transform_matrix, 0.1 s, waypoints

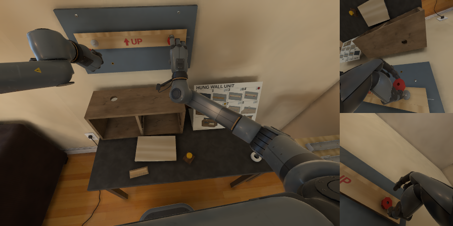R 716 -117 518, 100 -5 0, 0 -7 100, 29, tips 17 15 123, 26 77 125, 6 44 75, -13 40 66. L 706 225 515, 99 14 -10, 2 50 86, 15, tips 16 -25 124, 25 -68 125, 6 -45 64, -14 -43 57. Base. Head -9 52. Camera 125 -11 810, 61 -9 -78, -15 -99 0
right matrix: 0.055 -0.004 0.998 0.716 0.996 -0.068 -0.055 -0.117 0.068 0.998 0.000 0.518; gripper: 0.029; thumb: 0.017 0.015 0.123; index: 0.026 0.077 0.125; middle: 0.006 0.044 0.075; ring: -0.013 0.040 0.066
left matrix: -0.169 0.022 0.985 0.706 0.854 0.503 0.135 0.225 -0.493 0.864 -0.104 0.515; gripper: 0.015; thumb: 0.016 -0.025 0.124; index: 0.025 -0.068 0.125; middle: 0.006 -0.045 0.064; ring: -0.014 -0.043 0.057
base: 0.000 0.000 0.000
head: -0.153 0.902

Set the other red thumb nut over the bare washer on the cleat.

right matrix: 0.055 -0.004 0.998 0.715 0.996 -0.067 -0.055 -0.116 0.068 0.998 0.000 0.518; thumb: 0.016 0.015 0.123; index: 0.026 0.078 0.125; ring: -0.013 0.041 0.066
left matrix: -0.174 0.017 0.985 0.735 0.849 0.509 0.141 0.221 -0.498 0.861 -0.103 0.517; gripper: 0.000; thumb: 0.019 -0.041 0.120; index: 0.024 -0.051 0.120; middle: 0.006 -0.044 0.065; ring: -0.013 -0.043 0.057
